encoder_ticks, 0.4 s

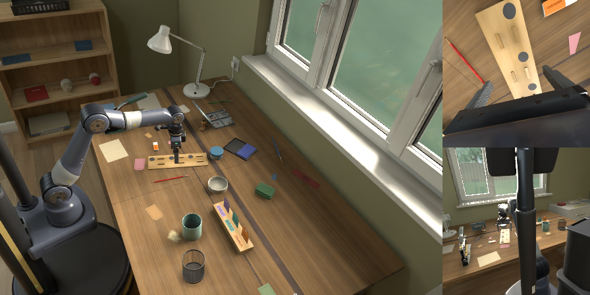R joints 10 41 58 0 82 21, 594 -95 814, -1 0 -100, 52 85 -1, 110. Torso joints 266. Base. Camera -30 -1145 1929, 49 57 -66, 79 -62 5
2162,2510,2706,2046,2979,2292,110,266,0,0,2048

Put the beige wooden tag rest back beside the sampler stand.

2158,2511,2706,2045,2978,2280,110,266,0,0,2048
